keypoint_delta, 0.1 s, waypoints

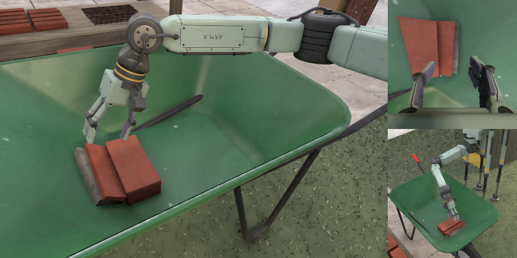R -162 429 466, -34 92 -20, -78 -40 -49, 74. Camera 936, 6 65 76, 100 -9 0

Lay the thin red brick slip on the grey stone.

R504469503519511510479487484
